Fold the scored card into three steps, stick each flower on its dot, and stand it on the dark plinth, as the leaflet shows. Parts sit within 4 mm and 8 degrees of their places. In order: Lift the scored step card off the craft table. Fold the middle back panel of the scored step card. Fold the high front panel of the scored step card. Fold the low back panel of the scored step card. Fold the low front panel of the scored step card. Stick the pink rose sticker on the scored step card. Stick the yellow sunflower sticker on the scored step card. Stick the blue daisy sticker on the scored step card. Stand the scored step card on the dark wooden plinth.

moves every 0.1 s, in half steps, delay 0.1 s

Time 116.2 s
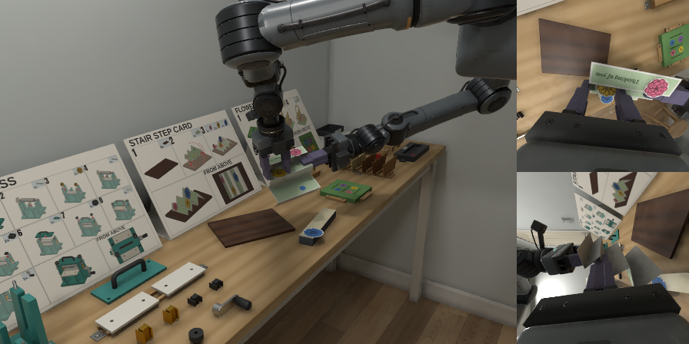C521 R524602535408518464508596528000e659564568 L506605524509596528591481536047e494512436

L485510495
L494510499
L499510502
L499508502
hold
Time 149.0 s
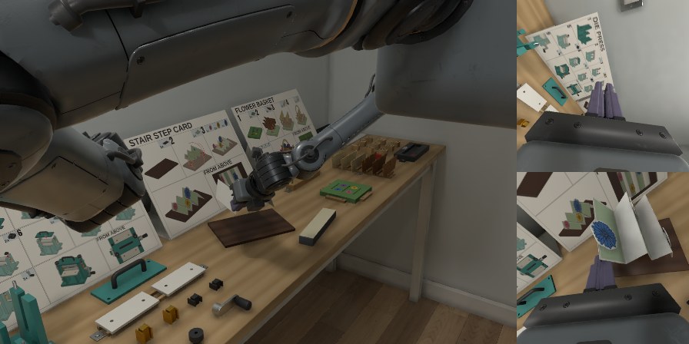C521 R479625514455564562587517546000e579549514 L419561415441530574509411544006e463507294

R501546507503506499500
R500530504
R500518500
R500508500
hold
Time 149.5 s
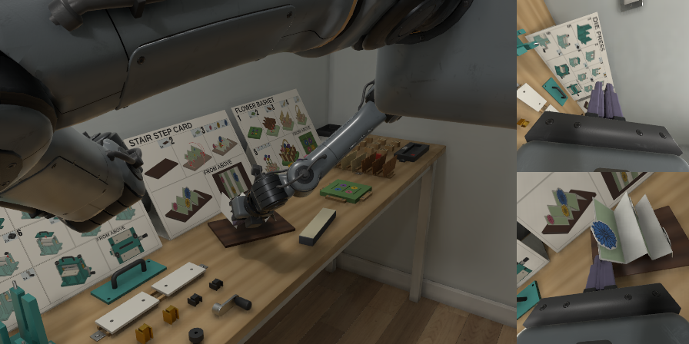C521 R479634515458564565589516542000e574553508 L419561415441530574509411544006e463507294

hold
R500510500
R500520500499500502500
R501526498496500505500
R503528499495500506500
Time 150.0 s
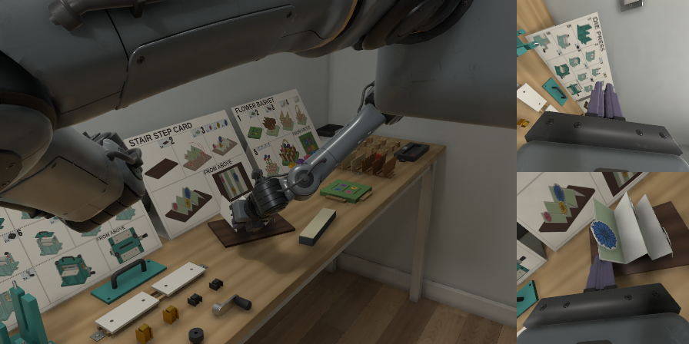C521 R479637515457564564589518542000e573554507 L419561415441530574509411544006e463507294

R504526500495500511500
R502518501494500515500
R504510502493500516500
R504506502493500516500
R504504502493500516500
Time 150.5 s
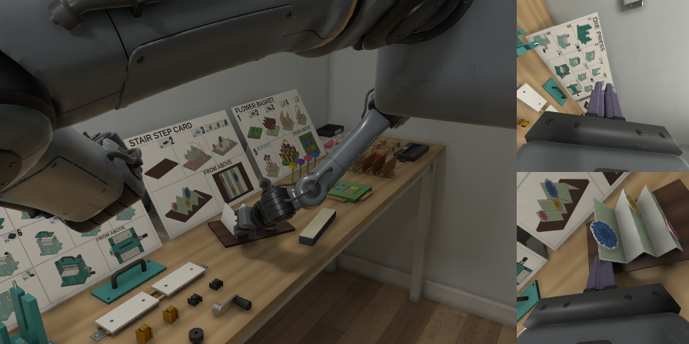C521 R480642515450562561586531540000e575556506 L419561415441530575509411544006e463507294

R502504501493500516500
R502502501493498516500
R502502501494498515500
R504502502494500513500
R502502501496500509500
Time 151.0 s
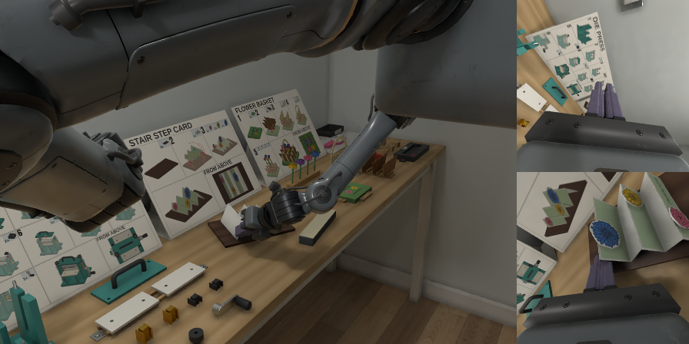C521 R480643516440557556580546538000e579556506 L419561415441530575509411544006e463507294

R502502501496500505500
hold
hold
hold
R499500497501502498500
hold
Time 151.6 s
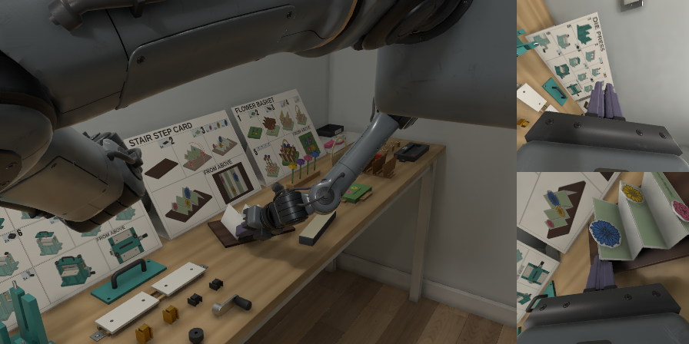C521 R481643516438556555578550537000e580557506 L419561415441530574509411544006e463507294

R497500497
hold
hold
hold
R500500500500500500510
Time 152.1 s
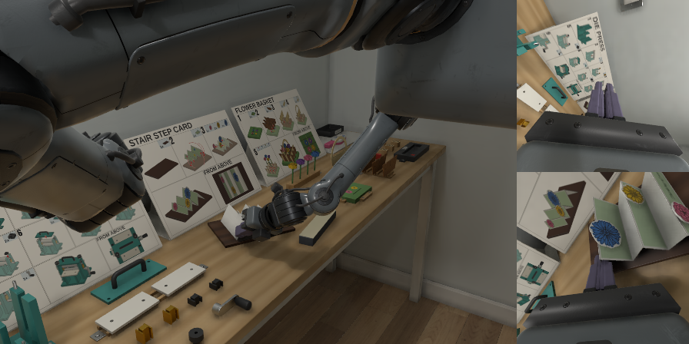C521 R480643515439556556579549536000e579557506 L419561415441530574509411544006e463507294

R500500500499500502508
hold
hold
hold
hold
R503498497
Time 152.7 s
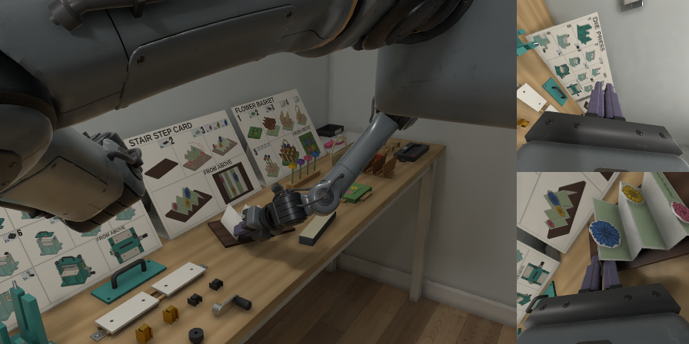C521 R480643515439556556579550536010e579557506 L419561415441530574509411544006e463507294

R508494492
R514490489
R515488487
R515486487
R515486487
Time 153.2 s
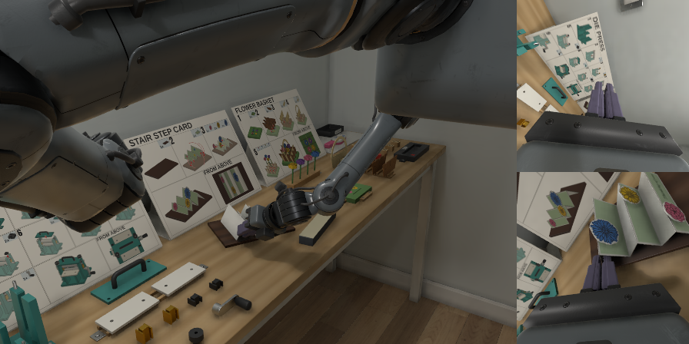C521 R483641513439556556579550536007e581556507 L419561415441530575509411544006e463507294

R515486487
R512488488
R510486491
R510480491
R511468490
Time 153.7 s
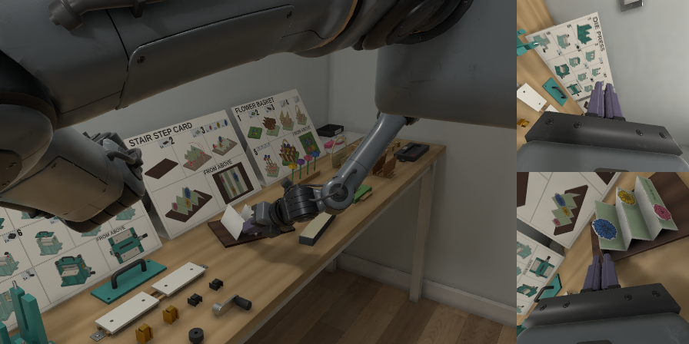C521 R487637510439556556579550536007e584555509 L419561415441530575509411544006e463507294

R515454485
R519442482
R522438479
R522438479
R520438480
